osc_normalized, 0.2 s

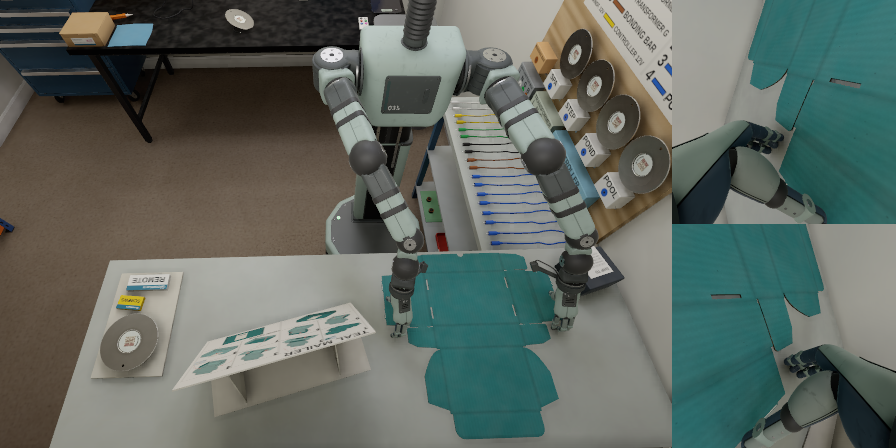R 634 -31 878, -9 -26 -96, 95 27 -16, 81, tips 13 -10 103, 17 89 104, 3 90 105, -11 90 102. L 616 434 878, -13 25 -96, -98 11 16, 81, tips 13 10 103, 17 -90 104, 3 -90 105, -11 -90 102. Base. Camera 909 -198 1874, -50 0 -86, 0 100 0

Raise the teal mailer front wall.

[-0.053, -0.005, 0.011, 0.000, 0.000, 0.000, -1.00, 0.000, 0.000, 0.000, 0.000, 0.000, 0.000, 0.000, 0.000, 0.000, 0.000, 0.000, 0.000, -0.050, -0.004, 0.011, 0.000, 0.000, 0.000, -1.00, 0.000, 0.000, 0.000, 0.000, 0.000, 0.000, 0.000, 0.000, 0.000, 0.000, 0.000, 0.000, 0.000, 0.000, 0.000]
